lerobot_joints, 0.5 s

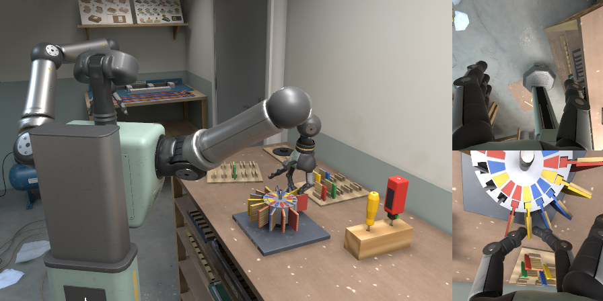R joints 38 133 -45 120 -69 33 45, 260 -576 114, 5 9 -99, 61 78 10, 7, tips 0 -10 145, 23 104 128, 0 15 147, -23 104 128. L joints 143 15 -142 68 -84 58 -148, 606 234 279, 0 0 -100, 0 -100 0, 126, tips 0 76 145, 23 -74 147, 0 -74 147, -23 -74 147. Torso joints 632. Base. Camera -886 -481 678, 93 12 -35, 13 -99 -1
{"right_j1.pos": 38.3, "right_j2.pos": 132.8, "right_j3.pos": -45.0, "right_j4.pos": 119.7, "right_j5.pos": -69.5, "right_j6.pos": 32.6, "right_j7.pos": 44.9, "right_grip.pos": 5, "right_thumb_x.pos": 0.0, "right_thumb_y.pos": -9.9, "right_thumb_z.pos": 144.8, "right_index_x.pos": 23.0, "right_index_y.pos": 103.8, "right_index_z.pos": 128.0, "right_middle_x.pos": 0.0, "right_middle_y.pos": 14.6, "right_middle_z.pos": 147.3, "right_ring_x.pos": -23.0, "right_ring_y.pos": 103.8, "right_ring_z.pos": 128.0, "left_j1.pos": 142.6, "left_j2.pos": 14.9, "left_j3.pos": -142.0, "left_j4.pos": 68.2, "left_j5.pos": -83.7, "left_j6.pos": 57.5, "left_j7.pos": -147.5, "left_grip.pos": 100, "left_thumb_x.pos": 0.0, "left_thumb_y.pos": 75.7, "left_thumb_z.pos": 144.9, "left_index_x.pos": 23.0, "left_index_y.pos": -74.1, "left_index_z.pos": 146.5, "left_middle_x.pos": 0.0, "left_middle_y.pos": -74.1, "left_middle_z.pos": 146.5, "left_ring_x.pos": -23.0, "left_ring_y.pos": -74.1, "left_ring_z.pos": 146.5, "t1.pos": 631.7, "forward.pos": 0.0, "left.pos": 0.0, "turn_left.pos": 0.0}

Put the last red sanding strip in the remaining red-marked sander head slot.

{"right_j1.pos": 31.2, "right_j2.pos": 137.0, "right_j3.pos": -41.6, "right_j4.pos": 111.3, "right_j5.pos": -71.3, "right_j6.pos": 41.6, "right_j7.pos": 16.0, "right_grip.pos": 13, "right_thumb_x.pos": 0.0, "right_thumb_y.pos": -17.9, "right_thumb_z.pos": 144.8, "right_index_x.pos": 23.0, "right_index_y.pos": 103.4, "right_index_z.pos": 128.4, "right_middle_x.pos": 0.0, "right_middle_y.pos": 15.8, "right_middle_z.pos": 147.1, "right_ring_x.pos": -23.0, "right_ring_y.pos": 103.4, "right_ring_z.pos": 128.4, "left_j1.pos": 142.5, "left_j2.pos": 14.8, "left_j3.pos": -142.0, "left_j4.pos": 68.1, "left_j5.pos": -83.7, "left_j6.pos": 57.6, "left_j7.pos": -147.5, "left_grip.pos": 100, "left_thumb_x.pos": 0.0, "left_thumb_y.pos": 75.7, "left_thumb_z.pos": 144.9, "left_index_x.pos": 23.0, "left_index_y.pos": -74.1, "left_index_z.pos": 146.5, "left_middle_x.pos": 0.0, "left_middle_y.pos": -74.1, "left_middle_z.pos": 146.5, "left_ring_x.pos": -23.0, "left_ring_y.pos": -74.1, "left_ring_z.pos": 146.5, "t1.pos": 631.8, "forward.pos": 0.1, "left.pos": -0.1, "turn_left.pos": 0.0}
